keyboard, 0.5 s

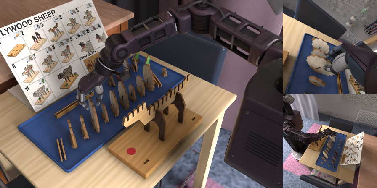R -152 605 661, 0 100 -1, -93 -1 -36, 17, tips 13 24 104, 20 54 105, 5 55 105, -8 34 55, -18 33 50. Base. Camera 712, 0 65 76, 100 0 0

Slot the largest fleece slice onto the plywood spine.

> x12 thumb 0 8 -1 index -1 -4 -2 middle -1 -5 -2
